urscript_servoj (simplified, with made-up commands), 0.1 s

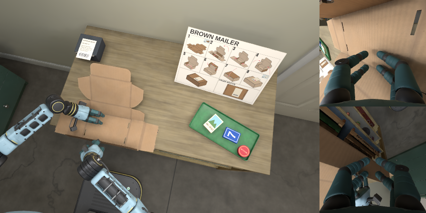R joints 6 22 -51 122 15 -80 -81, 352 7 884, 31 35 -88, -75 67 0, 11, tips 19 -13 131, 19 14 131, -19 13 131, -19 -19 132. L joints 32 20 -44 74 69 -68 -65, 493 31 845, 1 -60 -80, 0 80 -60, 17, tips 18 16 131, 19 -17 131, -19 -17 131, -19 17 131. Torso joints 784. Base. Camera 342 -308 1840, 27 6 -96, 21 -98 0
right: servoj([0.1089, 0.3798, -0.8865, 2.1217, 0.2613, -1.3923, -1.4097])
right: rq_move(230)
right: set_thumb([0.019, -0.013, 0.131])
right: set_index([0.019, 0.014, 0.131])
right: set_middle([-0.019, 0.013, 0.131])
right: set_ring([-0.019, -0.019, 0.132])
left: servoj([0.5603, 0.3523, -0.7729, 1.2864, 1.1982, -1.1887, -1.1337])
left: rq_move(216)
left: set_thumb([0.018, 0.016, 0.131])
left: set_index([0.019, -0.017, 0.131])
left: set_middle([-0.019, -0.017, 0.131])
left: set_ring([-0.019, 0.017, 0.131])
set_torso([0.784])
set_base([0.000, 0.000, 0.0000])

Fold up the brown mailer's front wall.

right: servoj([0.0745, 0.5043, -0.8274, 2.2932, 0.3599, -1.4905, -1.4317])
right: set_thumb([0.019, -0.014, 0.131])
right: set_ring([-0.019, -0.021, 0.133])
left: servoj([0.5573, 0.3441, -0.7763, 1.2596, 1.1993, -1.1807, -1.1540])
left: rq_move(174)
left: set_thumb([0.020, 0.034, 0.134])
left: set_index([0.019, -0.018, 0.131])
left: set_middle([-0.019, -0.018, 0.131])
left: set_ring([-0.019, 0.030, 0.134])
set_base([0.000, 0.000, 0.0002])
